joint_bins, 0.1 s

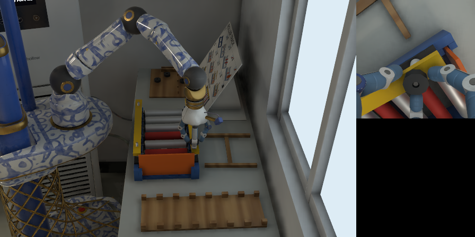R joints 11 49 -63 92 47 68 97, 375 -390 114, 1 -1 -100, -100 1 -1, 36, tips 0 -27 147, 21 14 146, -22 14 147. Torso joints 492. Base. Camera -302 -1437 1071, 41 71 -57, 87 -50 0

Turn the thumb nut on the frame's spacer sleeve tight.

133 124 136 127 122 126 92 70 128 128 128 129 128 128 128 128 128 128 128 128 128
